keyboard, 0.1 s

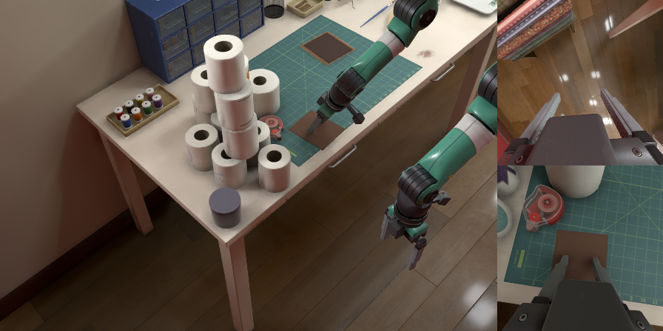R 146 1150 1115, -30 91 27, 67 0 74, 46. L 286 1057 619, 0 100 0, -50 0 87, 80. Base. Camera 1923, -4 77 64, 100 5 0

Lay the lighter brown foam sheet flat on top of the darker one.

R> f2
